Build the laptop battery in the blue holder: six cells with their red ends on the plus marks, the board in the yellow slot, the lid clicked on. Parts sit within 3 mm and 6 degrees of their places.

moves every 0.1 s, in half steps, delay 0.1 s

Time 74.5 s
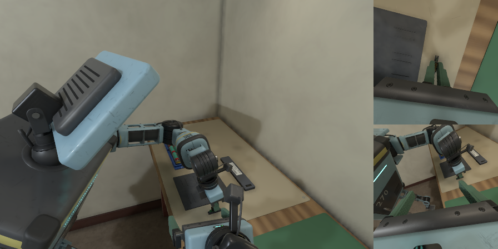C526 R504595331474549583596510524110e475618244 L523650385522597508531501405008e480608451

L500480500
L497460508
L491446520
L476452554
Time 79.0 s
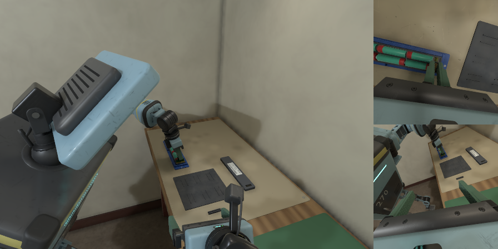C526 R504595331474549583596510524110e475617244 L489647458524597507532499405008e410588494

L500504500
hold
hold
hold
L500504500502500501509
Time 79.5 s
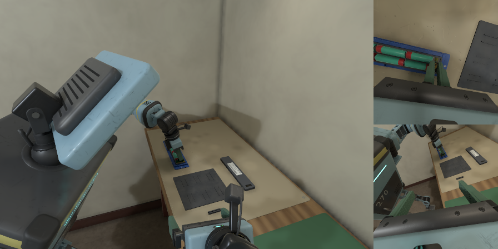C526 R504595331474549583596510524110e475617244 L489648458524597507532499405008e410588494

L500508500
L500506500502500501500
hold
L500500500500500500509
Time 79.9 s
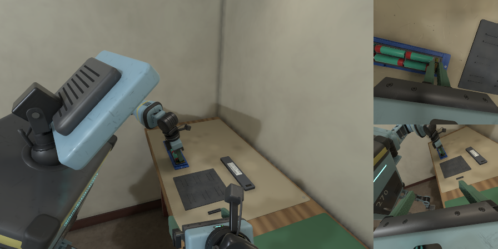C526 R504595331474549583596510524110e475617244 L489649458523597508532501405008e411588494

L500500500500500500513
hold
hold
hold
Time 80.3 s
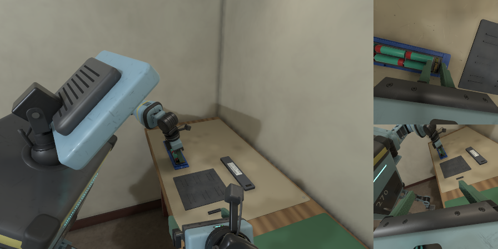C526 R504595331474549583596510524110e475617244 L489649458523597509532501405021e411588494

L500498500500500500504
L500492500
L503482500
L518474495501490498500
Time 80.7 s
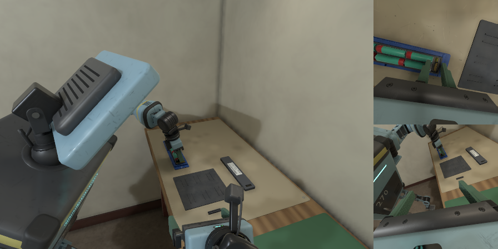C526 R504595331474549583596510524110e475617244 L489648458523597509532501405025e411588494

L536470491502476497540
L556480486505462493540
L571490482506452492535
L580496480507448490500e608530475
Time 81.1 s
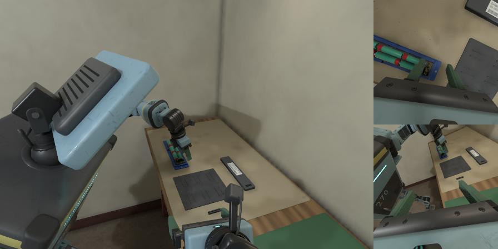C526 R504595331474549583596510524110e475617244 L497643456524596514547501412054e420592493

L581498479507446490500e605524469
L580498480509446491500e605528459
L577502481509446494500e604530449
L577500481510446492500e599522442
